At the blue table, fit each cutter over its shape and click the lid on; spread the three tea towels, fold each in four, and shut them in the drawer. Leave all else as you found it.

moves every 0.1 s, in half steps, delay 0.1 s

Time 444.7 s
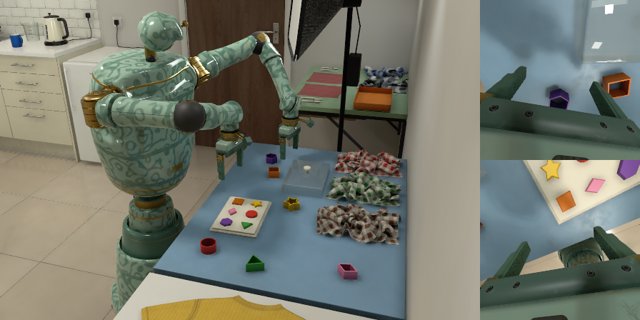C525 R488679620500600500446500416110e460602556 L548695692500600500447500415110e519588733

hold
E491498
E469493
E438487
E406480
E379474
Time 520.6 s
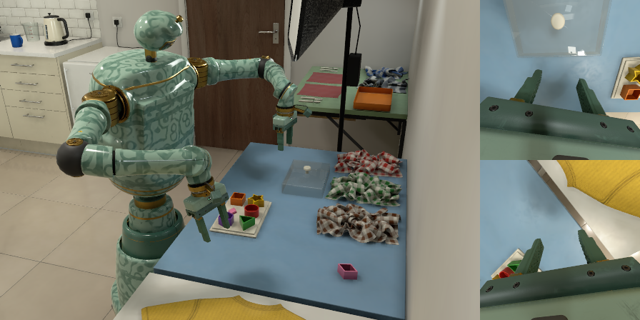C525 R478672514523597496425515435061e394611512 L539672656501600500446500416061e524612727

R520494533536528487500e494504500
R526490535541532485500e494504500
R530484536548538485500e494504500
R535474532552542485500e494504500
R540466528557546486500e494504500
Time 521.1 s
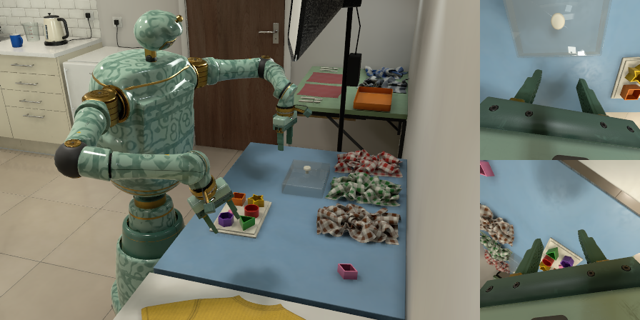C525 R485670523539590522414544472061e392612512 L539672656500600500446500416061e524612727

R545458520561552486500e494506500
R550450510565556487500e494506500
R552442496569560486500e494508500
R552434479574564486500e489506500
R549430459579566489500e487502500
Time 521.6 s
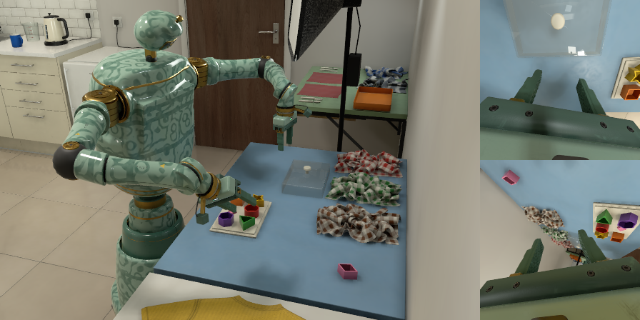C525 R499657526567562541426549547061e391613512 L539672656500600500446500416061e524612727

R546430439583570489500e494508500
R541434419588572490500e490508502
R530442400591572488500e494508500
R519450381594574489500e492508501
R506462368594574489500e490508502
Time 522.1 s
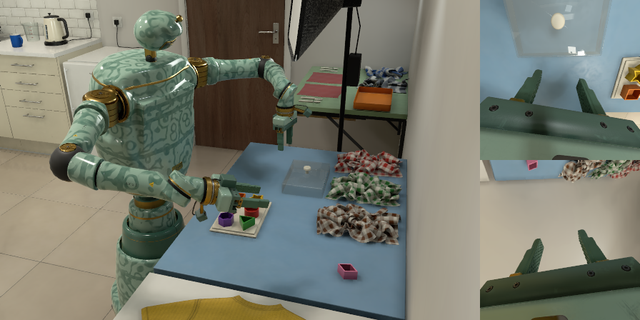C525 R510640504594525521482488598061e389615512 L539672656500600500446500416061e524612727

R488478362595574487500e489506500
R473496359597572486500
R458514360595572487500
R446528368595572485500
R434544381592570484500
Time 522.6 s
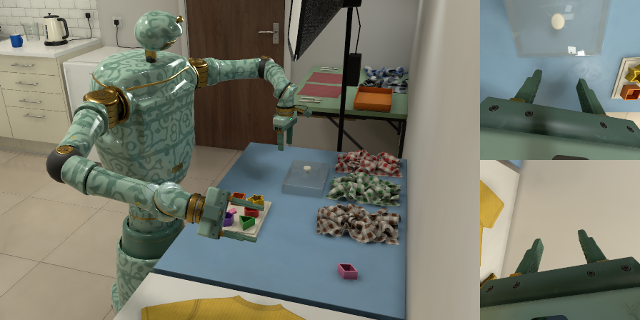C525 R503638467594517470529415544061e386616513 L539672656500600500446500416061e524612727

R426556395590568484500
R420566414588566485500e492506501
R419570434582564485500e491510503
R419574453578562487500
R425570468574560486500
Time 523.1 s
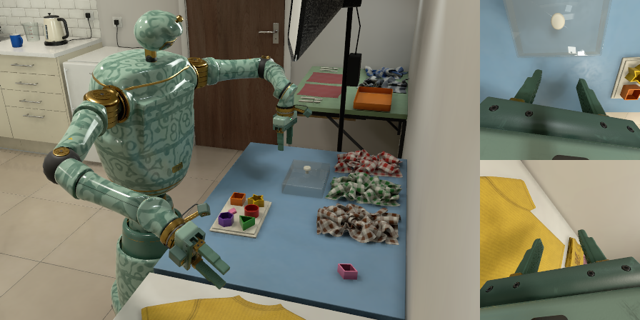C525 R482655443569542441511413451061e384617513 L539672656501600500446500416061e524612727

R431570485570556488500
R437562497564550488500
R443556508558546490500
R448548515554542491500
R457540517549538493500
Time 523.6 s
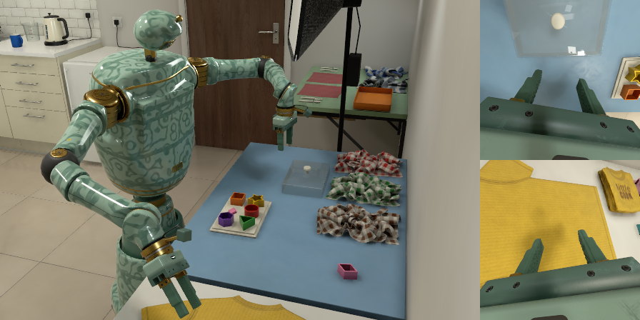C525 R465672441548570448467459415061e383618513 L539672656500600500446500416061e524612727

R464534519543534495500
R472528523537528495500
R476522521530522495500
R481516518526518495500
R486510514520514497500
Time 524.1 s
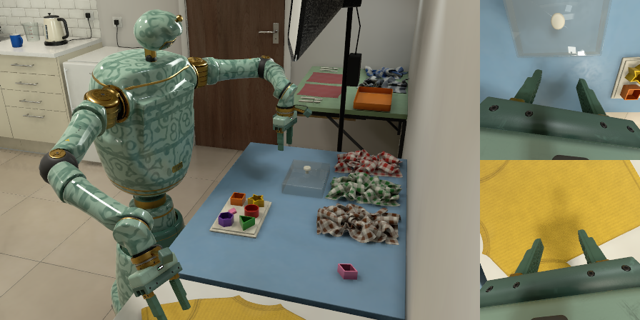C525 R456681446540584463442492419061e381618513 L539672656500600500446500416061e524612727

R491506512515510499500
hold
R499500503502502499500
hold
hold
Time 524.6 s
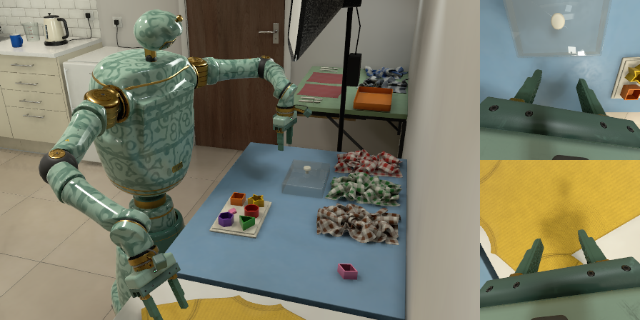C525 R455682448539586468437500423061e381619513 L539672656500600500446500416061e524612727

hold
B500500503
B500500512
B500500526
B500500539
B500500550
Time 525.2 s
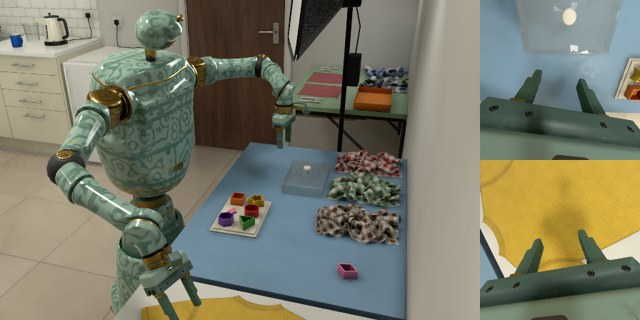C525 R466682451541586471441500419061e386619513 L539672663501600500451500413061e521612731

B500500560
B500500567
B500500571
B500500573
B500500573
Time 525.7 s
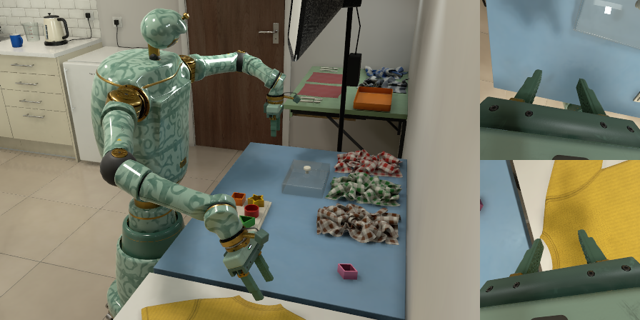C525 R513682472547586481463500407061e419619512 L532672695501600500474500404061e500612756

B500500570
B500500563
B500500555
B500500545
B500500533
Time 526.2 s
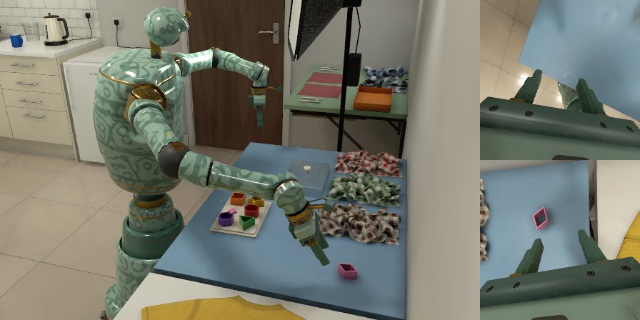C525 R553682502550587493486500401061e454619519 L518672724501600500498500400061e471612776

B500500519
hold
hold
R502504499 B500500500
R506512500500500500497
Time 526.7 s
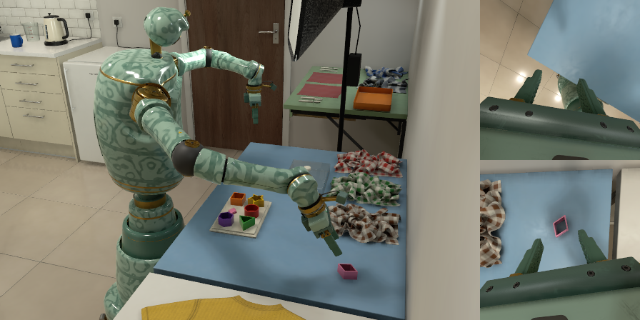C525 R560682509550586495491500400061e462619523 L514672729501600500503500400061e462612780

R510522500
R515532498
R519542497500498500500
R524546496500498500497
R523548498
